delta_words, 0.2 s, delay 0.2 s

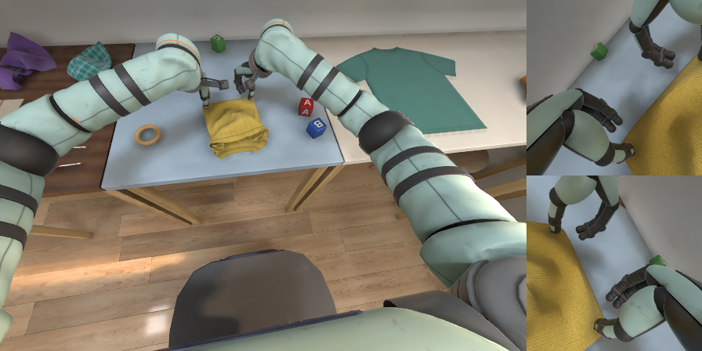R -38 401 460, -1 100 0, -68 0 74, 26, tips 13 20 104, 18 58 105, 3 59 105. L -154 399 423, 0 100 0, 18 0 -98, 26, tips 13 -20 105, 18 -59 105, 4 -58 105. Base. Head -9 49. Camera 439, 4 91 41, 100 -5 0

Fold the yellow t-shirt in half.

R down 18 tipaway 0i500500500m500501500 L down 18 near 1 close 1t500501500m500501500
